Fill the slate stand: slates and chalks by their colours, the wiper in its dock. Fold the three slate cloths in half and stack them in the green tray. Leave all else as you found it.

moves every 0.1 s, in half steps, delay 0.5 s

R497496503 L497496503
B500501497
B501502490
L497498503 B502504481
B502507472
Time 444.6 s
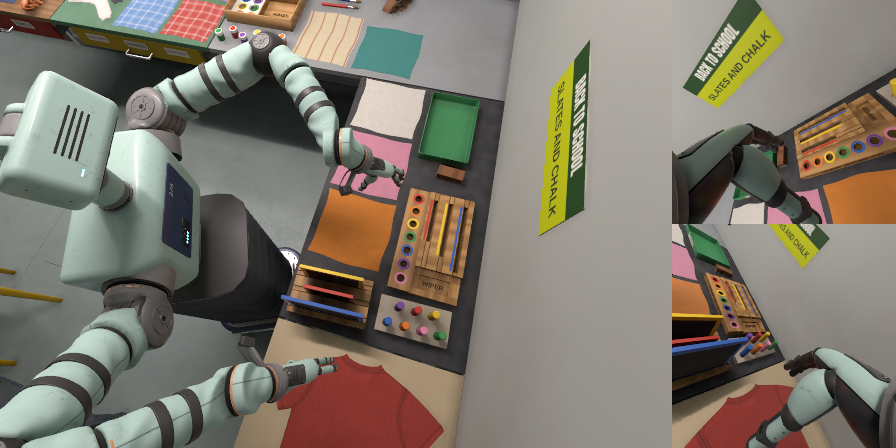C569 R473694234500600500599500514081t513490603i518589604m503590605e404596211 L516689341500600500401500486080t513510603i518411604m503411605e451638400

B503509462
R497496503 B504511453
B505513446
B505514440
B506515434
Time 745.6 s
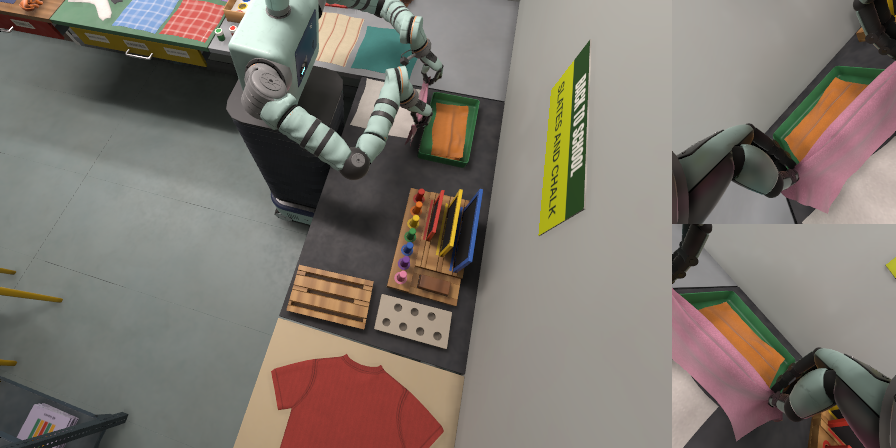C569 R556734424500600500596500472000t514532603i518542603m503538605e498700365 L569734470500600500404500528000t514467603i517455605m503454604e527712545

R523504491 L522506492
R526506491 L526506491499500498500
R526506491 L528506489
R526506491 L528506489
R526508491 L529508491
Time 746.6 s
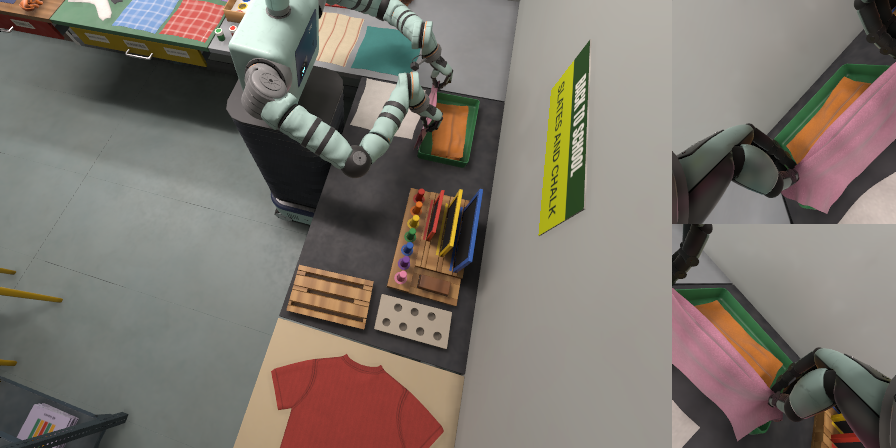C569 R566738421499600500596501472000t514532603i518542603m503538605e499700367 L579738467500600500404500528000t514467603i517455605m503454604e530712541

R522516492 L525516492
R522518492 L522516492
R520516493 L520518493
R520518493 L520518493
R520518493 L520520493
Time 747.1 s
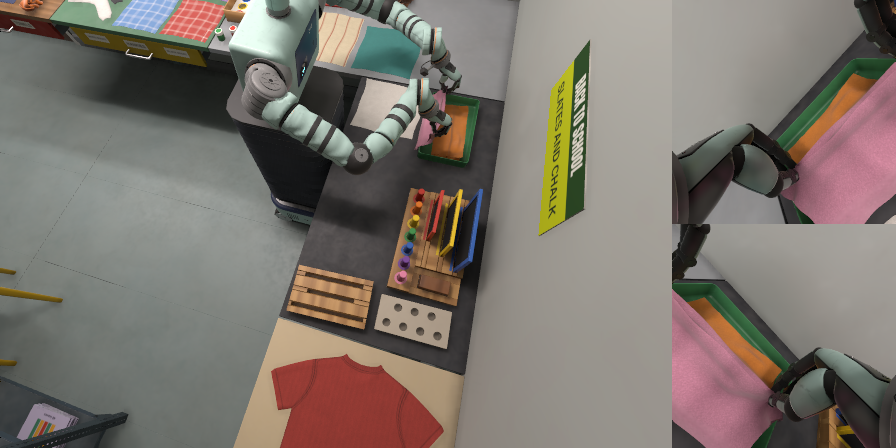C569 R574742418500600500596500471000t514532603i518542603m503538605e501700369 L587742464500600500404500528000t514467603i517455605m503454604e531712537

R519518494 L520520493
R519518494 L520518493
R519518492 L519516494
R518516493 L518516493
R518514493 L518516493
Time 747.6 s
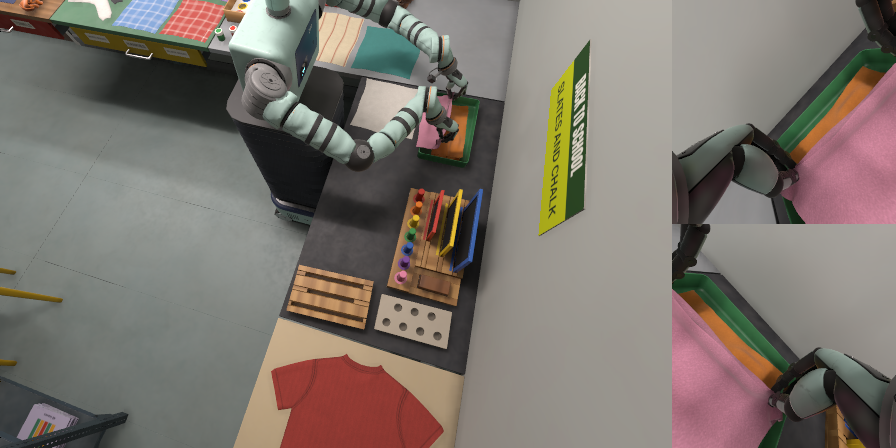C569 R580748416500600500596500471000t514532603i518542603m503538605e502701373 L594748462500600500404500528000t514467603i517455605m503454604e532713532

R518512493 L516512494
R517510496 L516510494
R516510494 L517512496
R516510494 L516512494
R516508494 L513510494
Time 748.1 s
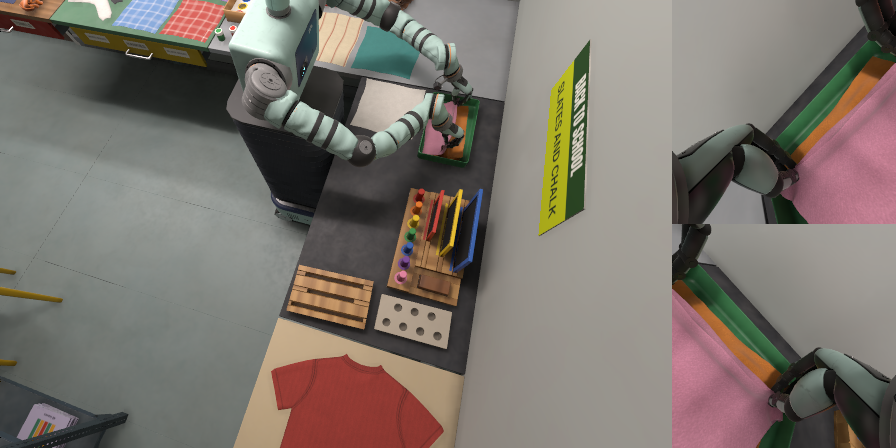C569 R586753415500600500596500471000t514532603i518542603m503538605e503702377 L600754461500600500404500528000t514467603i517455605m503454604e533713528

R513504494 L513506497
R505502496 L506502498
R499498498
hold
L497496500
